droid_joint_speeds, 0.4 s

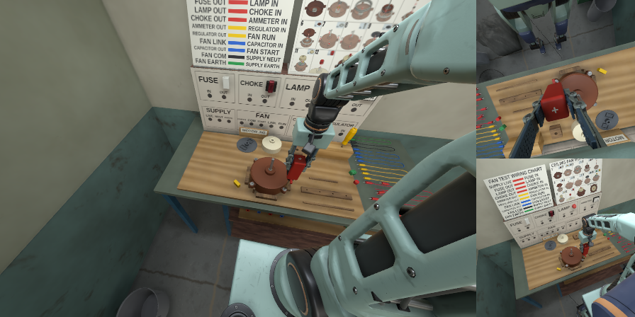R joints -20 1 -18 126 0 53 0, 367 7 261, 0 -1 -100, -2 100 -1, 41. Torso joints 452. Base. Camera -6 149 722, 61 12 -78, 19 -98 0

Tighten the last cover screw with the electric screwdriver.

[0.00, 0.00, 0.00, 0.01, 0.00, 0.00, 0.00, 0.77, 0.000, 0.000, 0.000, 0.000]
